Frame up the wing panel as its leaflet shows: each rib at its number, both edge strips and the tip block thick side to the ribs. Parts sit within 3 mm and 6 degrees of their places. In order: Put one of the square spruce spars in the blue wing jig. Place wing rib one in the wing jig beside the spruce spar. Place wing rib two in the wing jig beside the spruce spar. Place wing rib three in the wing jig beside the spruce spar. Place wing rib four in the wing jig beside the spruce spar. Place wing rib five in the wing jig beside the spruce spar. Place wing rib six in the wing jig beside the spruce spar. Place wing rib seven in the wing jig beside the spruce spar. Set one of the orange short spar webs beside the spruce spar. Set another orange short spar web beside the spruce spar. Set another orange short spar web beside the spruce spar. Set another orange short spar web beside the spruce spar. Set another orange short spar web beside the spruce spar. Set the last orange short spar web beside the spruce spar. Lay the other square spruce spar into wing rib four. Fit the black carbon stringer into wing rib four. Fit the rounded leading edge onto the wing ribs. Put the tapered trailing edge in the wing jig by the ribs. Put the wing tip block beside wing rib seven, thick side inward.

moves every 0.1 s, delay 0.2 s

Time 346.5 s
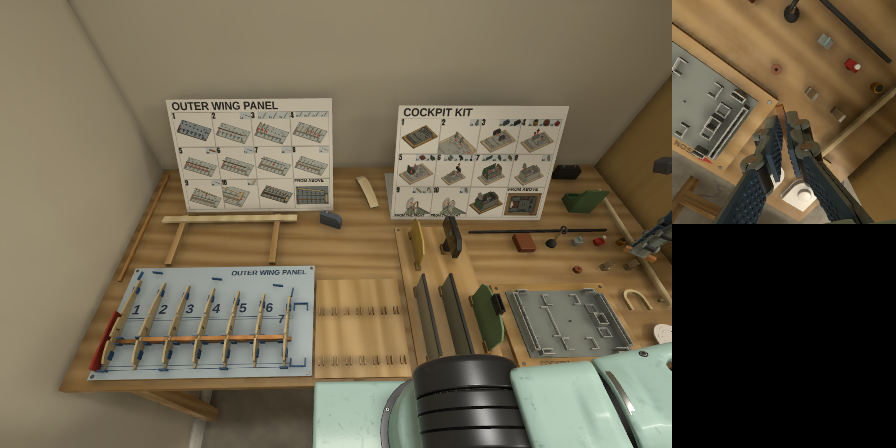C552 R655631337501600500560499580007e611550262 E499552

R445493498500493501500e489480487
R445493499500493502500e489482490
R445492499500492502500e488482493
R445493499500492501500e488483495
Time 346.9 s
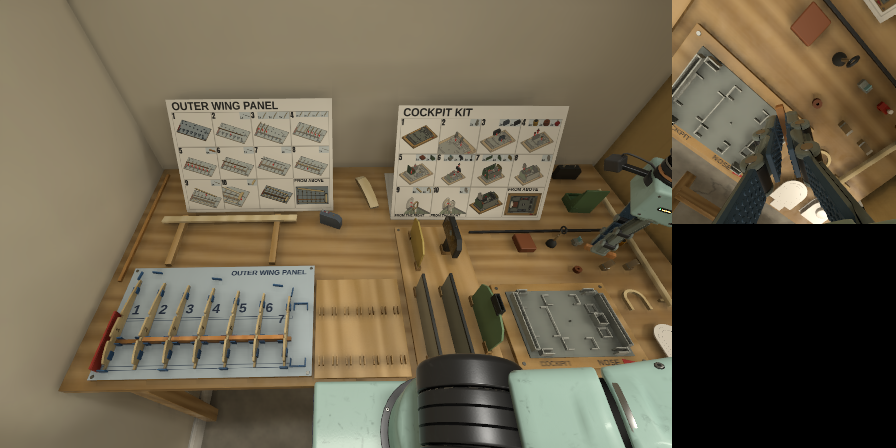C552 R630628336502600501550499587007e606540254 E499552

R444493498500492501500e488484497
R445494498499493501500e488485499
R446495498499493501500e489487500
R445496497500493502500e489487501
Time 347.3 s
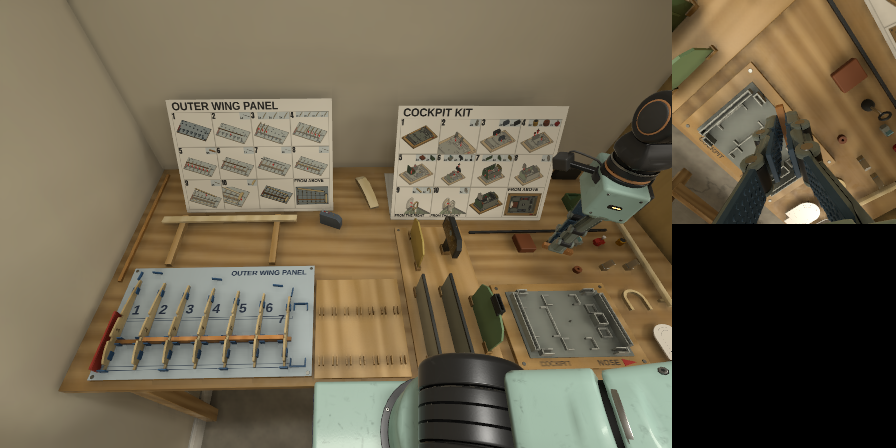C552 R606625336502600500539499592007e600531251 E499552

R445497496500494501500e489487502
R445498495500495501500
R444499494500495501500
R446500493500495501500
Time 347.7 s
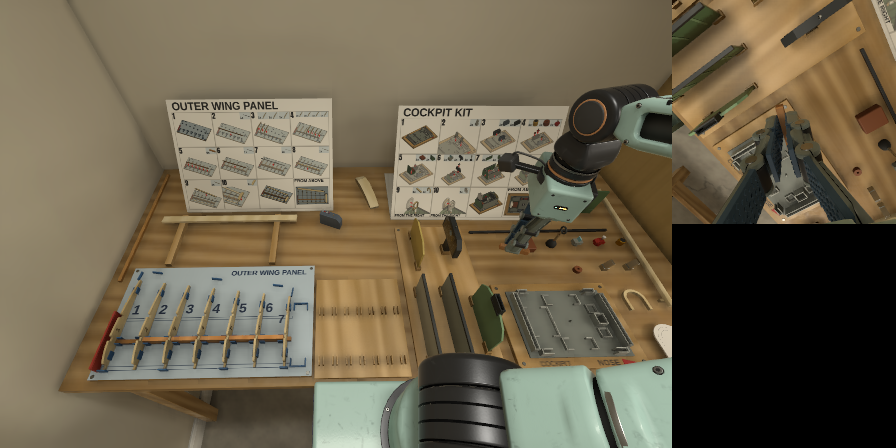C552 R582623334502600500530499595007e594525252 E499552

R446502493500495502500e490491511
R445504492500496502500e490492514
R446505490500496501500e488491517
R446506489500497501500e485490520
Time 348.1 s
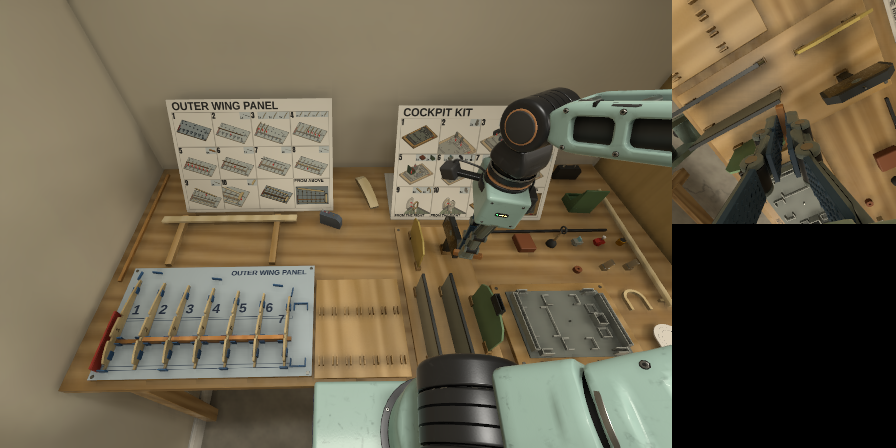C552 R561624332502600500524499597007e588519256 E499552

R447507489500498501500e482489522
R447507489500497501500
R446508488
R446508489500498501500
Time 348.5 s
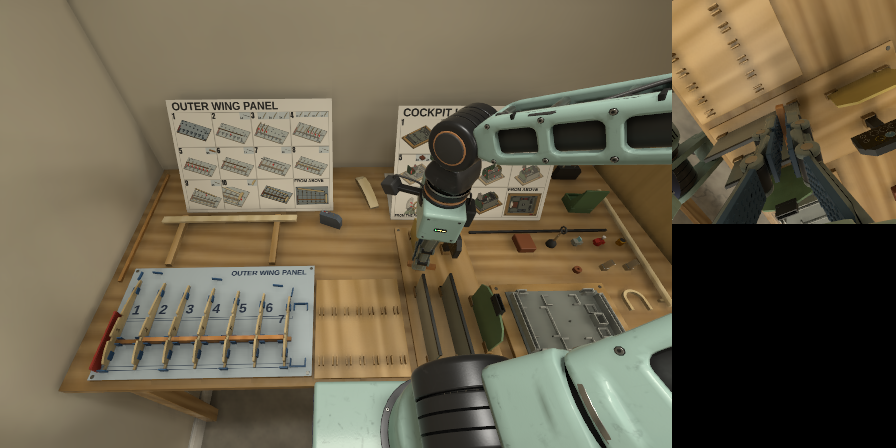C552 R534627327502600501519499598007e581513265 E499552

R446508489500497502500
R446507489500497502500
R447508488500498501500
R446508488500498501500
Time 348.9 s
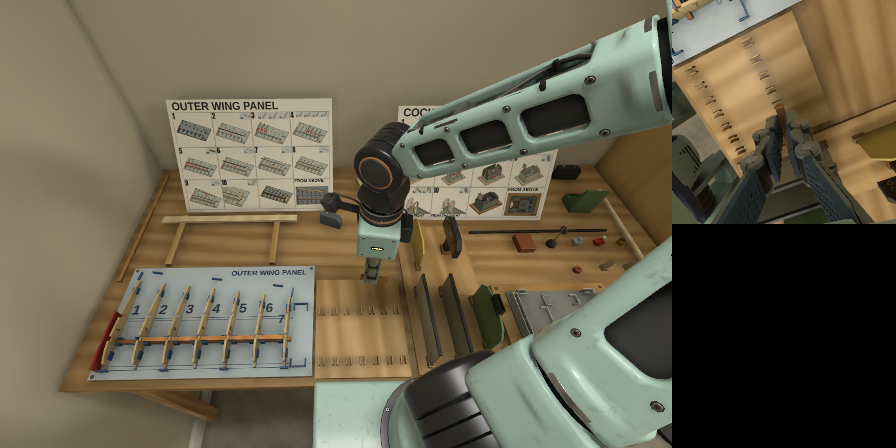C552 R511631322501600501514499599007e567508277 E499552

R445508489500497501500
R446507489500497502500
R446507489500497502500e466509530
R445508489e464512532
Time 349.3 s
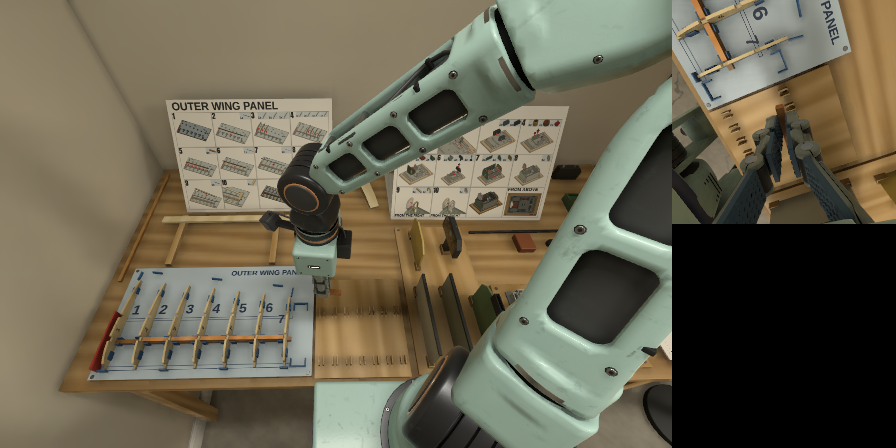C552 R487634316502600501511499599007e548505288 E499552

R445509489500498501500e461514530
R446508489500497501500
R447507488500497501500
R447507488500497501500
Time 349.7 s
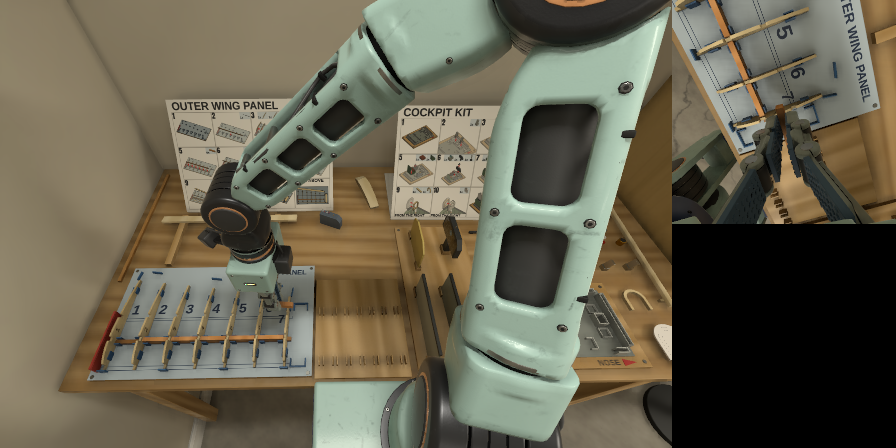C552 R466637312501600501508499600007e531510302 E499552

R447508488500497501500
R447508488500497501500
R451507489501497501500e462521509
R458506491501498501500
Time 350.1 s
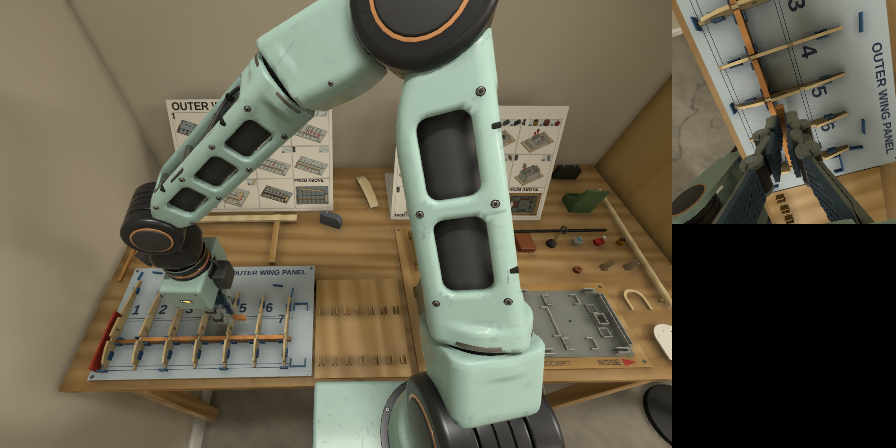C552 R440641306501600500503500600007e512518310 E499552

R470504494
R482502496500499501500
R492501498
hold
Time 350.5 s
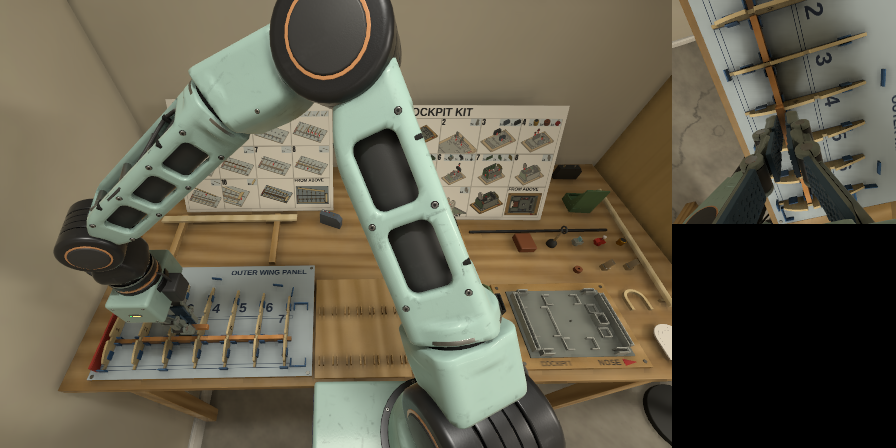C552 R424643303500600501500499600007e497526313 E499552

hold
hold
hold
B500503500
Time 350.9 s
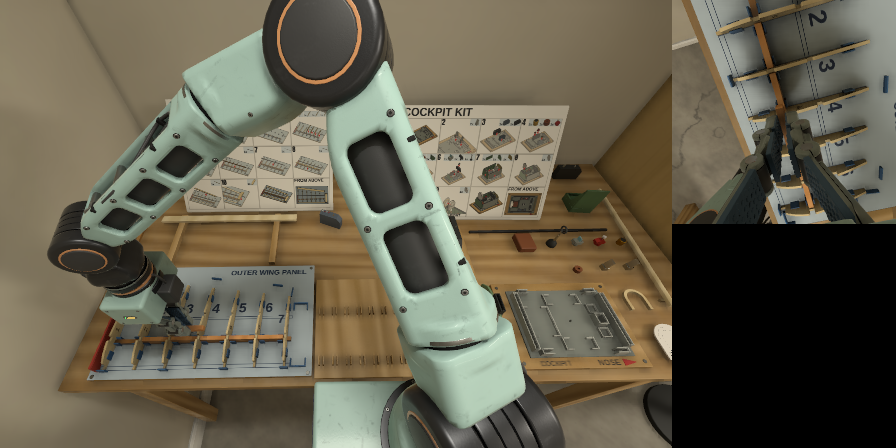C552 R422643303500600501500499600007e496527313 E499552

B500509500
B500516500
B500523500
B500528500
B500530500
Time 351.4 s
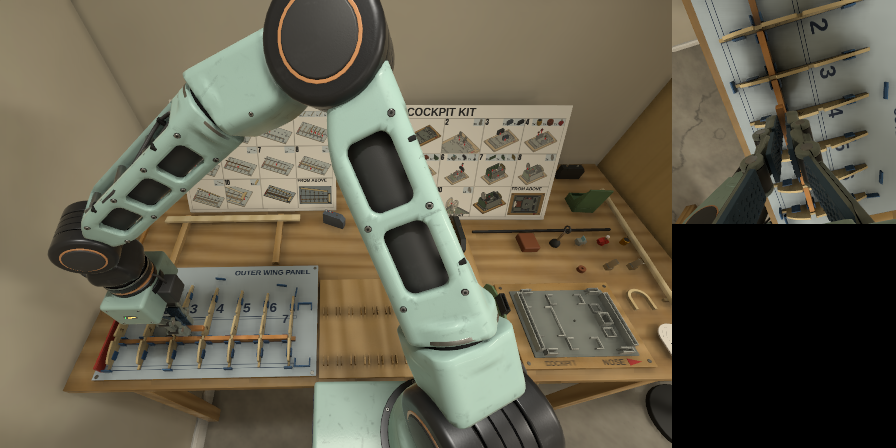C552 R422643303500600501500499600007e496527313 E499552

B500533499
B499534499
B499534500
B500532500
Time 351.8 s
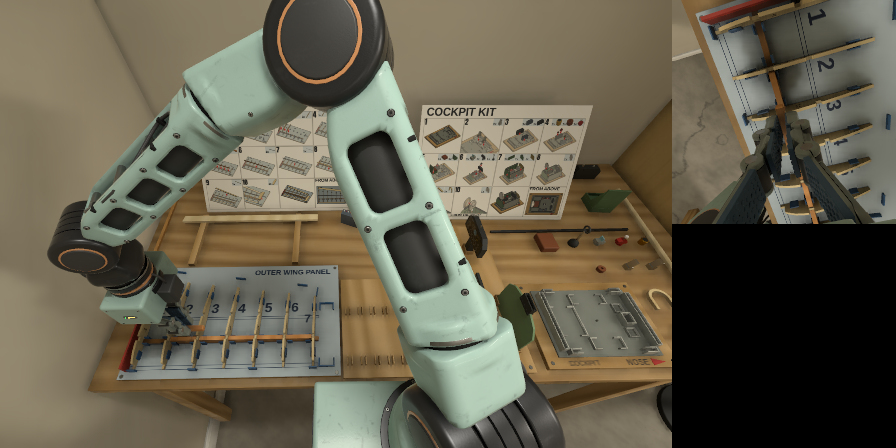C552 R422643303500600501500499600007e496527313 E499552

B500529500
B500525500
B500520500
B500514500
